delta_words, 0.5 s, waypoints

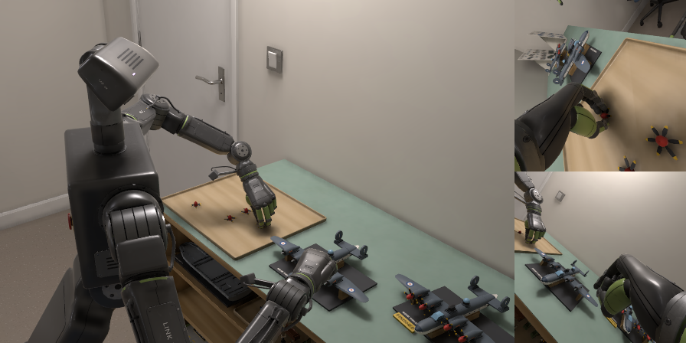R 142 810 1085, 29 76 58, 36 -65 67, 0, tips 21 44 80, 18 48 124, 6 44 74, -10 40 66, -22 38 59. L 21 947 1541, 19 98 9, -44 1 90, 16, tips 15 -31 124, 24 -62 125, 6 -62 125, -10 -40 66, -22 -39 60. Base. Camera 969, 0 45 89, 100 -1 0

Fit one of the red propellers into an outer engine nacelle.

R right 0 tipaway 0t500500500i499500500m500500501r500500500l500500500 L right 0 close 8t500496501i500503500m500505501r499500500l501500500 B500500500
